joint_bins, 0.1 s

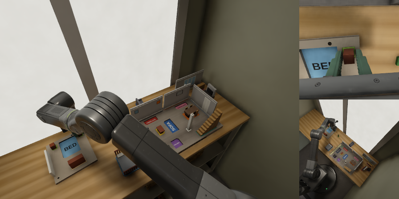R joints -28 70 38 0 71 26, 725 273 31, 1 0 -100, 3 -100 0, 27. Torso joints 445. Base. Camera 123 221 731, 60 -38 -70, -55 -84 -2

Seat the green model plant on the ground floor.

128 123 130 128 131 128 62 128 128 128 128
